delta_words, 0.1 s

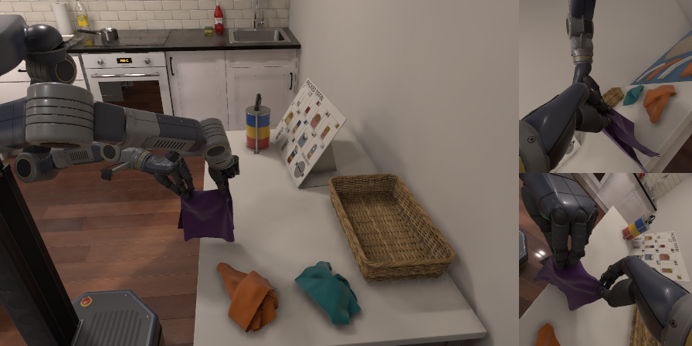R -96 580 786, 14 99 -6, -8 7 99, 0, tips 17 43 122, 23 58 125, 6 57 125, -10 43 56, -22 41 51. L -196 586 778, 60 77 -22, -72 64 27, 0, tips 14 -39 125, 22 -50 125, 7 -51 126, -10 -43 56, -22 -42 51. Base. Camera 1604, 0 55 83, 100 0 0

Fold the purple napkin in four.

R down 1 away 1t501513495i499491497m499494496r500500500l501499501 L down 2 away 1t503476490i498511495m499511494r500500500l500500500 B500500500
